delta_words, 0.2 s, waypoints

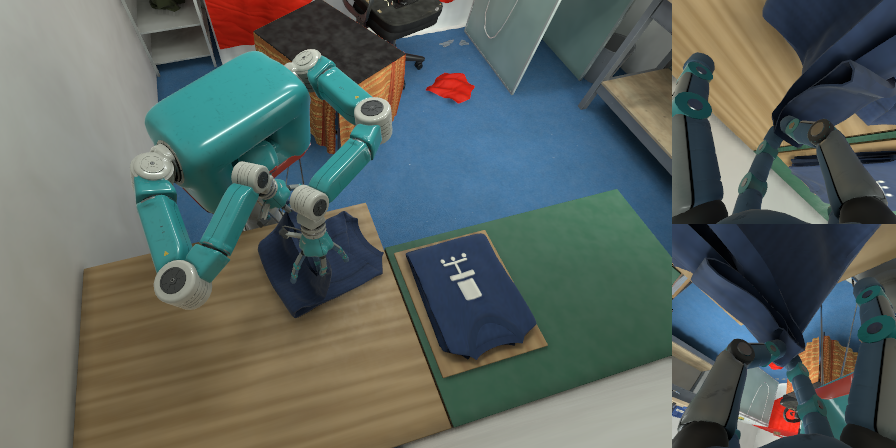R -137 925 608, 31 92 25, -47 -8 88, 0, tips 0 -7 122, 75 0 122, 0 5 126, -75 0 122. L -41 925 401, 9 92 -38, -43 38 82, 0, tips 0 5 123, 76 0 122, 0 -8 126, -75 0 122. Base. Camera 1132, 0 86 50, 100 0 0

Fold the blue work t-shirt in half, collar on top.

R away 1 tipaway 0t500529475i500500500m500454448r500500500 L right 0 tipaway 0 open 1t500467471i500500500m500545448r500500499 B498500504
